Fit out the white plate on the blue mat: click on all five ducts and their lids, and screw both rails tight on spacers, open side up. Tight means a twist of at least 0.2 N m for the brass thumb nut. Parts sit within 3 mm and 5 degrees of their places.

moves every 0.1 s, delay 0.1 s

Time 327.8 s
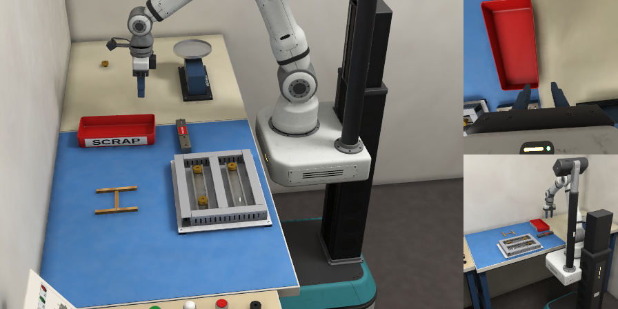C535 R430748694493600498491501600042e516644695

R471503561501499501500
R471504560501499502500
R471504560
R471505560
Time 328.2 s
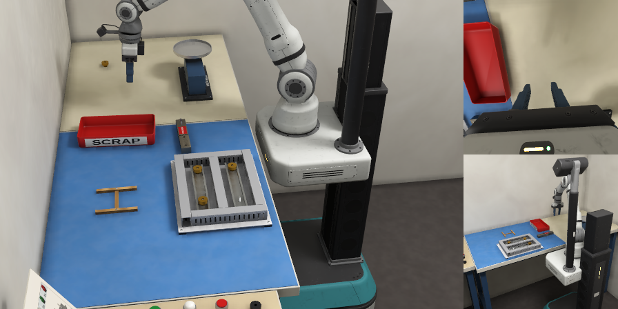C535 R417749719491600498490501600042e506649704

R470506560500500501500
R471507560
R472507560501499502500
R471508560
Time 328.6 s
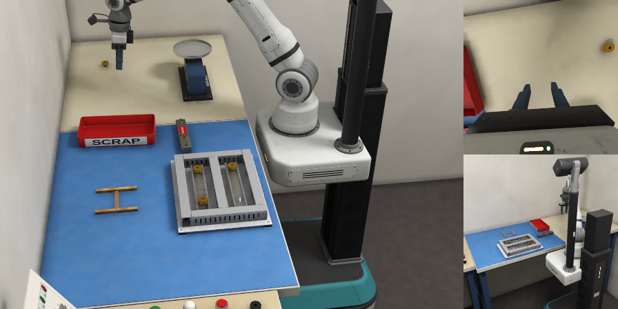C535 R405751745490599498490501599042e494658716

R471509559
R471511559500500501500
R472514558500500502500
R473517556500500503500
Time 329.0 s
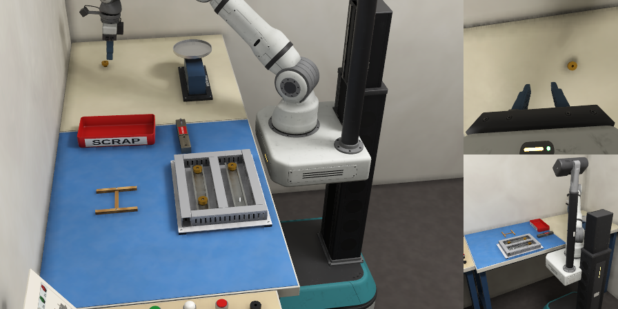C535 R391756774488599498489501599042e479680734

R478521546
R483524534501500502500
R490522518501500502500
R497517506
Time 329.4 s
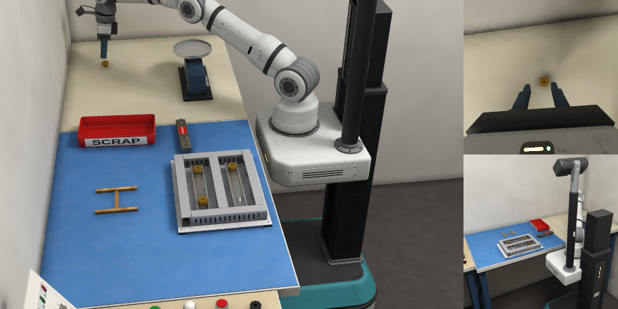C535 R384765789486599498489501599042e472699743

R500508500
R500503499
hold
R500500500
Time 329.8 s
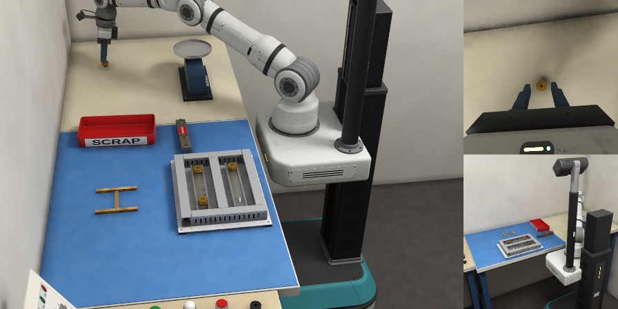C535 R383768789485599498489500599042e472700743

hold
hold
R501503500
R501506501
R501509501
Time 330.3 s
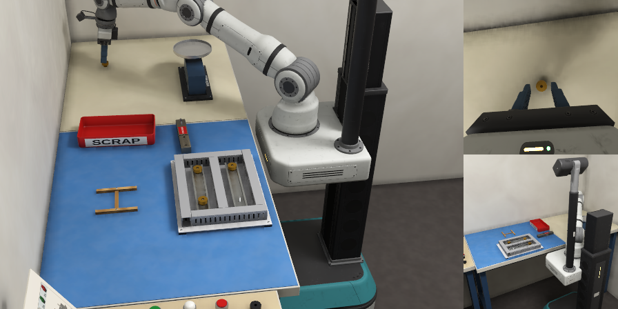C535 R384768789485599498489500599042e472700743

R500510501500500500489
R500509500
R501507500
hold
